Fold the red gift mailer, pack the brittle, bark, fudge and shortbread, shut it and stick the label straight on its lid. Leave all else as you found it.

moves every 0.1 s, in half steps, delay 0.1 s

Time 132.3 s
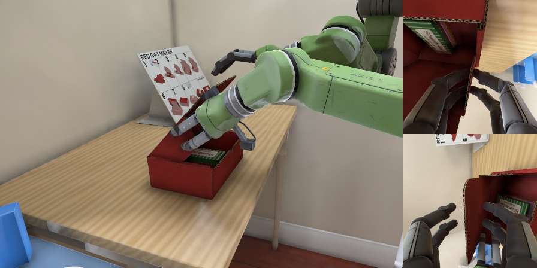C520 R515533425414537536534593486050t518467647i518533646m482533646r482467647e619530457 L491555399432556547452514414000t519510645i518497644m482493645r482506645e594524322

hold
hold
Rt500504500i500496500m500496500r500505500 Lt500487494i500523485m500518491r500477487
Rt500505500 Lt500498499i500504498m500504499r500496498
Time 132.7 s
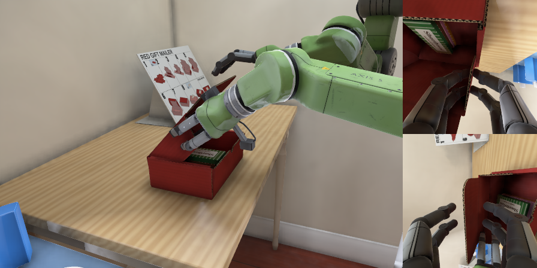C520 R516533425414537536534593486050t518467647i518533646m482533646r482467647e619530457 L491555399432556547452514414000t519510645i518497644m482493645r482506645e594524322

Rt500505500i500496500m500496500r500505500 Lt500501500i500499500m500499500r500501500
Rt500505500i500496500m500496500r500506500 Lt500501500i500499500m500499500r500501500
Rt500505500i500496500m500496500r500505500 Lt500502500i500499500m500498500r500501500
Rt500505500i500496500m500496500r500506500 Lt500502500i500498500m500498500r500502500
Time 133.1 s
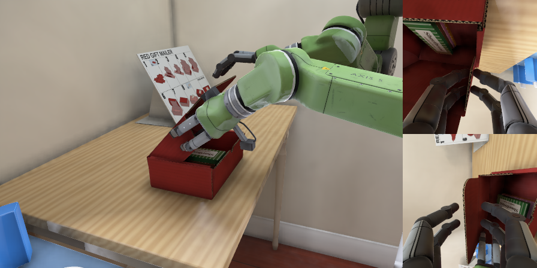C520 R516533425414537536534593485039t518474647i518528646m482528646r482473647e619530457 L491556399433557547451514414001t518512646i518495645m482491645r482509646e594524322

Rt500505500i500496500m500496500r500506500 Lt500509500i500488500m500491500r500510500
Rt500505500i500496500m500496500r500506500 Lt500510501i500484501m500489501r500514501
Rt500499500i500496501m500496501r500500499 Lt500507501i500487502r500511501
Rt500498500i500496501m500496501r500498500 Lt500502500i500493501
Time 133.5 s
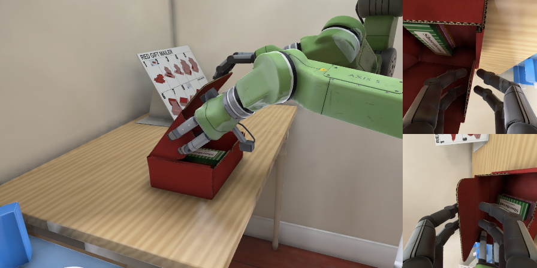C520 R515533425414537536534593485029t518479647i518524646m482523646r482479647e619530457 L491557399433557547451514414021t518521646i518484645m482483646r482518646e594524322

Ri500496500m500495500 Lt500499500m500497501r500501500
Ri500494500m500494500r500499500 Li500499500
Ri500494500m500494500
Ri500495500m500494500
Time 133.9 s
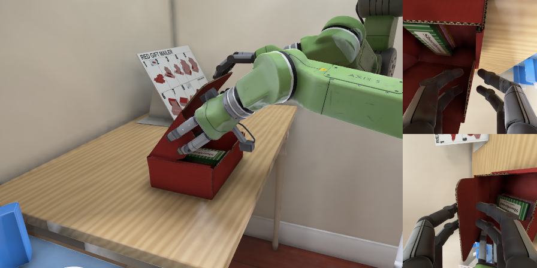C520 R515534425414537536534593485027t518476647i518520647m482519647r482477647e619530457 L491557399433557547451514414025t518521646i518480646m482480646r482521646e594524323

Ri500494500m500494500
Ri500494500m500494500
Ri500494500m500494500
R502498499i500494500m500494500
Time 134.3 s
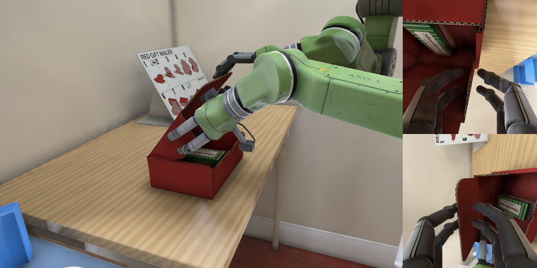C520 R515534425414537536534593485020t518476647i518512647m482511647r482477647e619530457 L491557399433557547451513414025t518521646i518480646m482479647r482521646e594524323

Ri500494500m500494500 L498500501
Rt500501500i500496500m500497500r500501500
Rt500510497i500487493m500487493r500514495
Rt500521492i500474484m500474484r500529488
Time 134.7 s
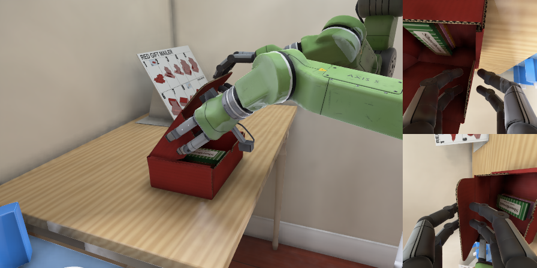C520 R516533425414537536534593485014t518477647i518506647m482506647r482477647e619530458 L490557399433557547451513414025t518521646i518480646m482479647r482521646e594525323

Rt500529486i500466474m500465473r500540478
Rt500522489i500472479m500471478r500534481
Rr500533482
Rr500532482
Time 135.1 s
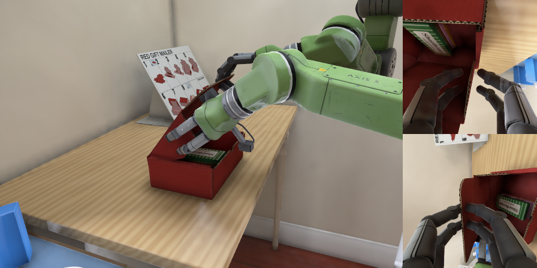C520 R516534425414537536534593485000t518485644i518499643m482499643r482485644e619530457 L490557399433557547451513414025t518521646i518480646m482479647r482521646e594525323

L502498499t500504500i500496500m500496500r500504500
L507496497t500510500i500490500m500490500r500509500
L514490492t500515500i500485500m500485500r500514500
Re501492502 L523480484t500517500i500482500m500482500r500517500e508496492
R500498500 L532472473497500499500t500518500i500481500m500481500r500519500
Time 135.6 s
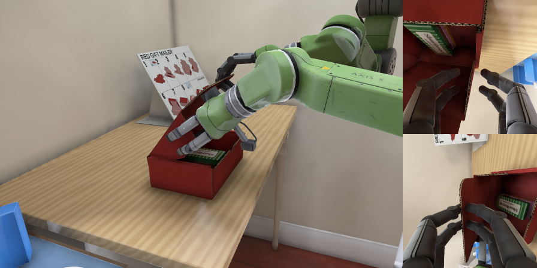C520 R515533425415538536534593485000t518485644i518499643m482499643r482485644e619530457 L492556398433558547451514414042t518530646i518472646m482471647r482528647e595524322

R494492502502500499500 L539468449489496489500t500518500i500481500m500481500r500520500
R489486505 L537472428477492477500i500486500
R489486505500500500500 L519488416463490464500
R491490504 L499504411453488455500
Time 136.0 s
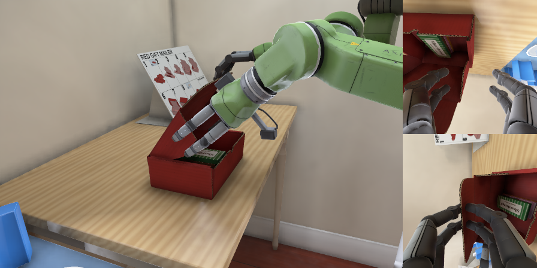C520 R514532426415538536535592485000t518485644i518499643m482499643r482485644e619529456 L500550387437567540455510411084t519551646i518451647m482450647r482550647e602519320

R489490505 L466506430451500451500
R487490505 L425500462454520454500
R485490506502500499500 L394490491461540460500
R487490505 L382484513470550465500
